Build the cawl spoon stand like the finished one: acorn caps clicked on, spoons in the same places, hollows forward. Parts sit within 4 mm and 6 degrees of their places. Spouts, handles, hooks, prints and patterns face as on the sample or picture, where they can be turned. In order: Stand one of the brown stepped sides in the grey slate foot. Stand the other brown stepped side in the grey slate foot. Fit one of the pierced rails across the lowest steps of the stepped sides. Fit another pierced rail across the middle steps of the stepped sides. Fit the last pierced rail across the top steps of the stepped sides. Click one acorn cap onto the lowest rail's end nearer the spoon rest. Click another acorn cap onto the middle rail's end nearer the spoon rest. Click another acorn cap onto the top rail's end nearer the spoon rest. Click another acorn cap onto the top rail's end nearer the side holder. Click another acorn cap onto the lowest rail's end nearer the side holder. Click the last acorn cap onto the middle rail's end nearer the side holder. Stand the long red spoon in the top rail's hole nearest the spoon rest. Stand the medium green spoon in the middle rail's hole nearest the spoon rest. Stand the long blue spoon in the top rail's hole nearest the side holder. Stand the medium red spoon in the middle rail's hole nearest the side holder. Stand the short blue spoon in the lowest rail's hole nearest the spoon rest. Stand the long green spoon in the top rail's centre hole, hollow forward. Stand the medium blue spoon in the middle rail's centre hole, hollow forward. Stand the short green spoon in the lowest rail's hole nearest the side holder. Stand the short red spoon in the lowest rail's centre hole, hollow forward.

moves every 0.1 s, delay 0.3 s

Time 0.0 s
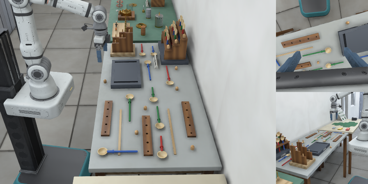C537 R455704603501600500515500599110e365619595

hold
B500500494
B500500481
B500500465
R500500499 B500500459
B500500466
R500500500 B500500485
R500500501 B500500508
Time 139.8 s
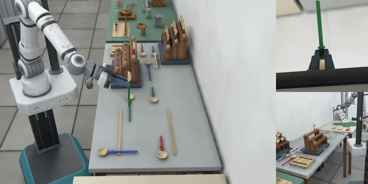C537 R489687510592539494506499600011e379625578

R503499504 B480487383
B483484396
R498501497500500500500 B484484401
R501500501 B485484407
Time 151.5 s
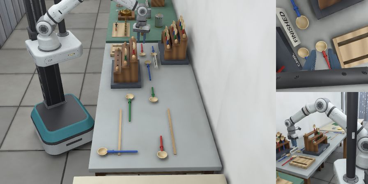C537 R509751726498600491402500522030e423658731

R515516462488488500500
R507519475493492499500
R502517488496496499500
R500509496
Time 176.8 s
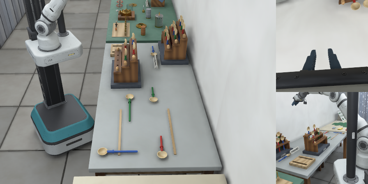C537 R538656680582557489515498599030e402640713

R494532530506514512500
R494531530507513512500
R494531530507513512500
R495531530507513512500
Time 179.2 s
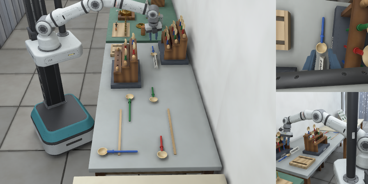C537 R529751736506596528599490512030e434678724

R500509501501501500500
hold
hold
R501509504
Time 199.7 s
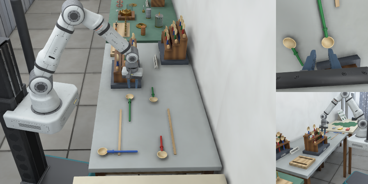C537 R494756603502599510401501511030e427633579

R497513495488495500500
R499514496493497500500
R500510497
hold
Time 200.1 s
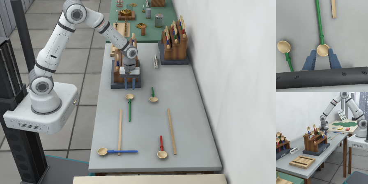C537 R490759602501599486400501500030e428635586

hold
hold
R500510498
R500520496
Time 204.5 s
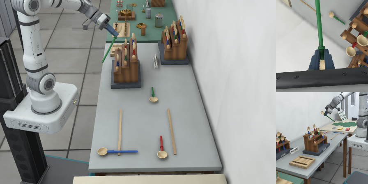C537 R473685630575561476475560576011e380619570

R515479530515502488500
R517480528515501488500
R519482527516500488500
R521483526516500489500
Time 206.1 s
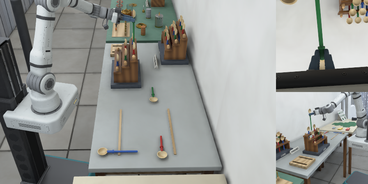C537 R496682669597523504496499600011e396625596

R500501500
R499506501500499500500
R497511501500498500500
R498512501500498500500
R499512500
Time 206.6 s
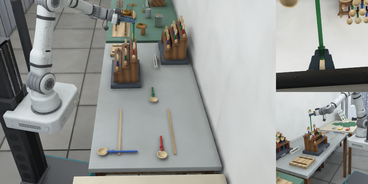C537 R496682669597523504496499600011e396626596

R500521500
R500532500
R500540500
R501543500
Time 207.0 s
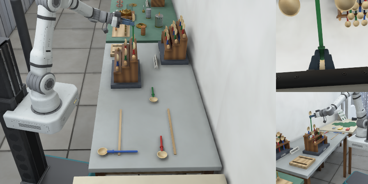C537 R495687669597523506494499600011e397626598

R500544500
R500544500
R500542500
R500537500
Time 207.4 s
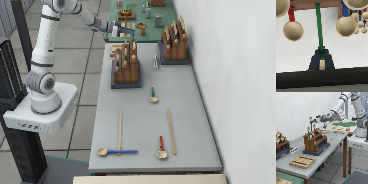C537 R496703669597523506494499600011e401630605

R500525500
R500514499
R500506499
hold
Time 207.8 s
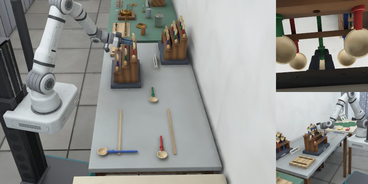C537 R496721670597523506494499600011e407637615

hold
R500500500500500500512
hold
hold
hold
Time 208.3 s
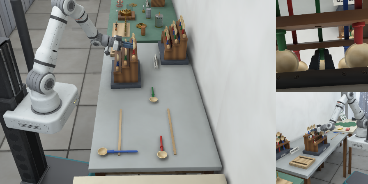C537 R496725669597523506494499600011e409638617

R493498499
R481495499
R473485496
R473470492
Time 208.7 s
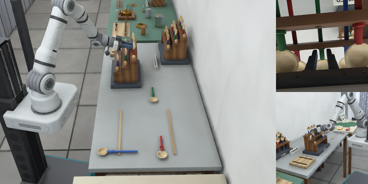C537 R496725669597523506494499600023e409638617

R482461486500503502507
R493461479501508504500
R502467475502513505500
R506473470502516507500
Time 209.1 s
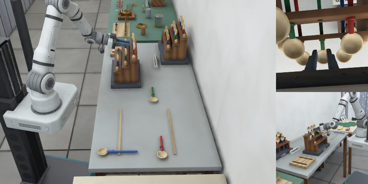C537 R486718668597523506494499600023e402633612

R507480465503517507500
R508486462504518507500
R509492461504518507500
R509496460504518507500
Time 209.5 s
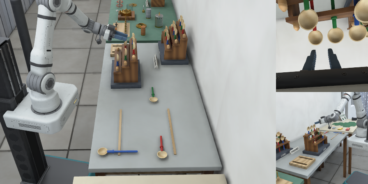C537 R485704657595531491511497599030e396626600

R509500459505518507500
R509503460505518506500
R509506461505518506500
R509507461506518506500
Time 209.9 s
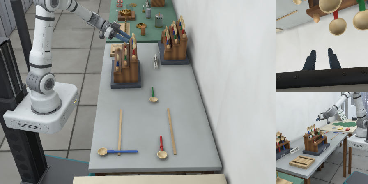C537 R489700641586542469536494593030e396624593

R509507460506518506500
R508507460506518505500
R508508462507518505500
R508508462507518505500
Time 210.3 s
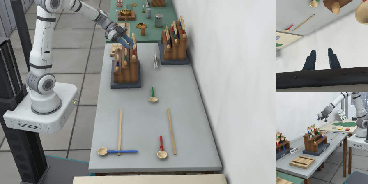C537 R493702623571553452560491579030e399624590

R508507462507517504500
R507508462508517503500
R505509462508517503500
R503509462508518503500
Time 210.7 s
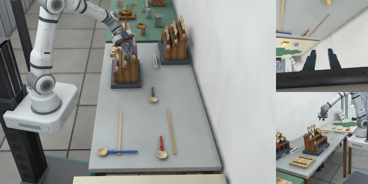C537 R497706604549564441582489557030e404625587

R501510462508518503500
R499511463508517502500
R498512463508517501500
R496512463508518501500
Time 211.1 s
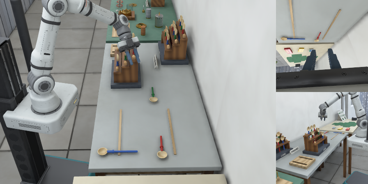C537 R499710588531573439594487532030e409625582

R493513464508518501500
R491514465508517500500
R490515466508517499500
R488515467509517499500
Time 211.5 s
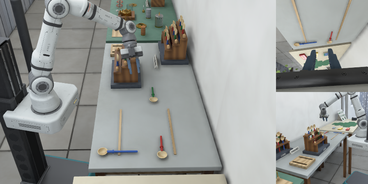C537 R498715572513581443599487505030e411626577

R487516468509517499500
R485516468508518499500
R485516469507518498500
R485516469507517497500
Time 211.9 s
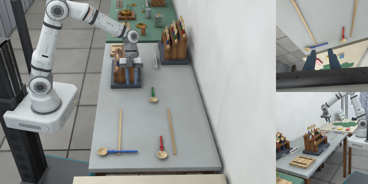C537 R494721559502587451597487481030e412625573

R485516469508517497500
R485516469508518497500
R485516469507518497500
R486516469506517496500
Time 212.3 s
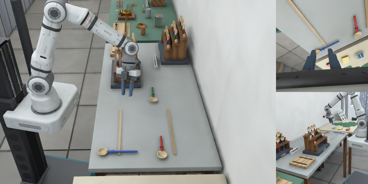C537 R488728545493592462589488455030e412625567

R486516470506517495500
R486515470506518495500
R487515469506518495500
R487516469506518495500
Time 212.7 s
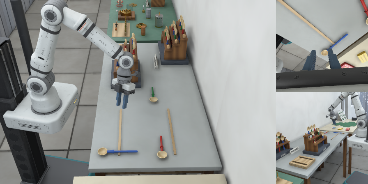C537 R481736530490597477571490430030e412625558

R487516469505517495500
R487515469505517495500
R487515469505518494500
R488517469504518494500
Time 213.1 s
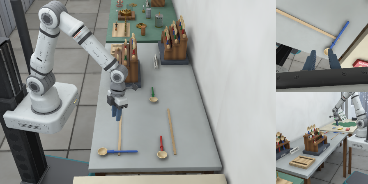C537 R475742518492599487552493415030e412626553

R490520473503518494500
R493526479503518494500
R496529487503515495500
R499528494502510497500
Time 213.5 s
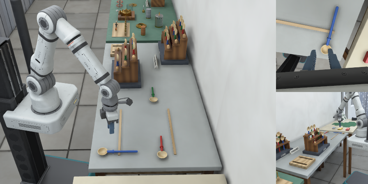C537 R469750503500600496524497403030e413629542

R500519499500505498500
R500508501
hold
hold
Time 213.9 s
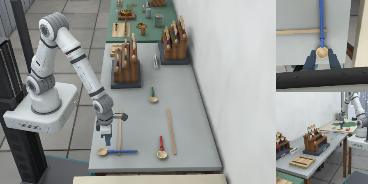C537 R468761498505600500505500400030e417632536

hold
R501510500
R502521499500501500500
R502527499501502500500
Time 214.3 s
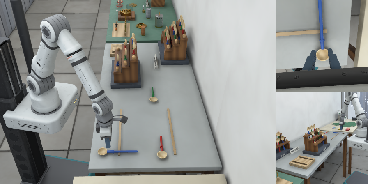C537 R468763498506600499504499400030e417633535

R502527500500502500500
R501523500
R501517500500500500500
R500509500
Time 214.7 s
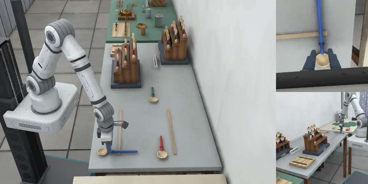C537 R469772498506600500502500400030e422636532

hold
hold
R500499500500500500470
hold
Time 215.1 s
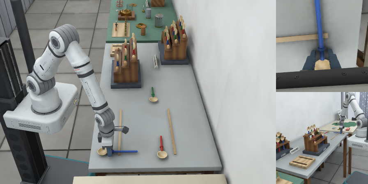C537 R469778498506600500502500400030e427640528

hold
hold
hold
hold
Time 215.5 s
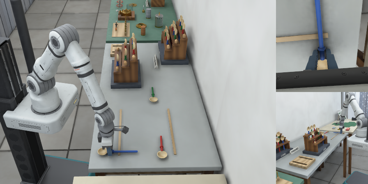C537 R469778498506600500502500400016e427640528

R500498500
R500489500500499500500
R500478500499496501500
R499469503499490503500
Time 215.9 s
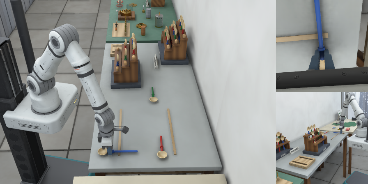C537 R469778498506600500502500400011e427640528

R499465506499485504500
R499465511498483505500
R499467517497482505500
R500471524497482505500
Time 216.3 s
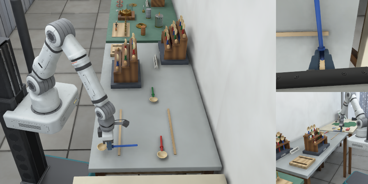C537 R469768499503600499512499401011e422636532

R500475528497482505500
R500477529497482505500
R500478530496482505500
R500479531496482505500
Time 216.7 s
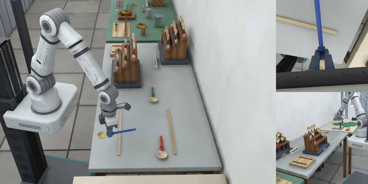C537 R469753509496600494541496409011e414628545

R501480531496483505500
R501479531495483504500
R501479531495482504500
R501478531495482504500
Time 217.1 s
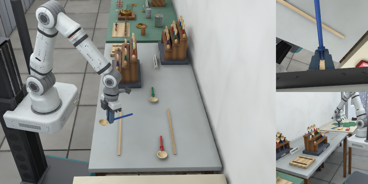C537 R469744522492599485564494423011e408625555

R502479531494483504500
R502479531494483503500
R502478531493483503500
R502478530493483503500
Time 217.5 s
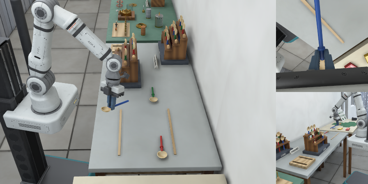C537 R470736534491597476580493441011e403622561

R503478531493483503500
R503478531493483502500
R503478531492483502500
R503478532492484501500
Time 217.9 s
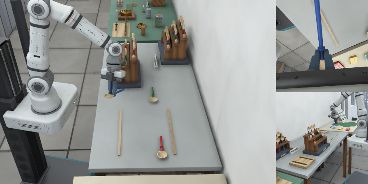C537 R471726548495593464593491464011e396621566

R504479532492484501500
R504479532492483500500
R504479533492483500500
R504480534492484499500
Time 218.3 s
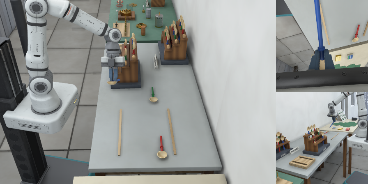C537 R472717562503588453599491489011e391620569

R505481535491484499500
R505481535491484499500
R505481536491483498500
R505482536491483497500
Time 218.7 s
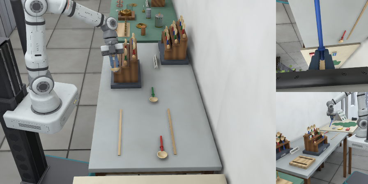C537 R473708576517581444598490515011e389620571

R505483537491484497500
R506484538492484496500
R506484538492484495500
R505484538492484495500
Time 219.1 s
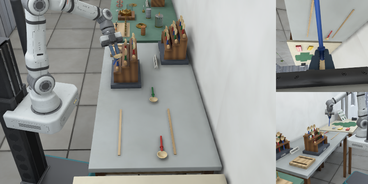C537 R475700592534572439591491540011e389620574

R505484539492484495500
R505485540492484494500
R505485540492484493500
R505485540492484493500
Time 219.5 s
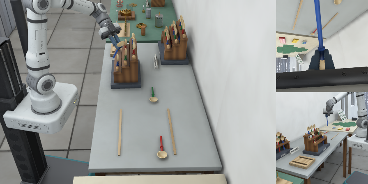C537 R478692611555560442577492564011e390621580

R506484541493484493500
R505484541494484492500
R505484542494484492500
R504485542494484491500
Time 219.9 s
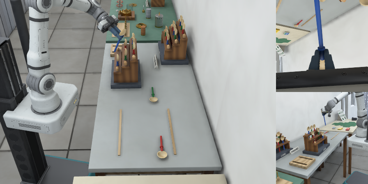C537 R480686626571549449561494579011e390621584

R504485542494484491500
R504488543495484490500
R504493543496484490500
R504505541496484490500
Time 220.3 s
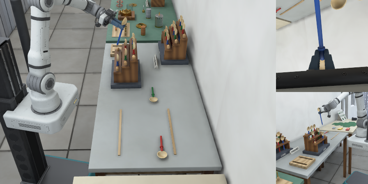C537 R482680644586535464541495591011e390623589

R503517536496484490500
R502527527497484489500
R501532517498485490500
R500531508499488493500
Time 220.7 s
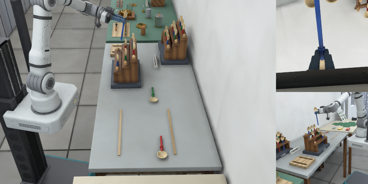C537 R483679662597520483518497598011e392624596

R500524503499492496500
R500513501
R500504500500499499500
hold
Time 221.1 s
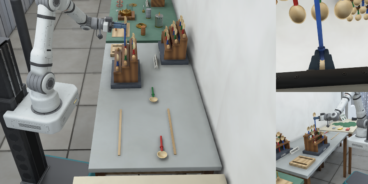C537 R484692669600507502498499600011e395627603

hold
R500509500
R499518500
R499522500500500499500
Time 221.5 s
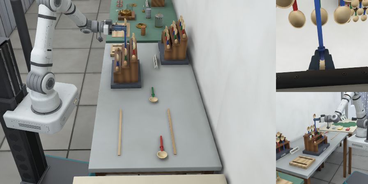C537 R484694669600506504496499600011e396628604

R500520500
R500516500
R500512500
R500510500
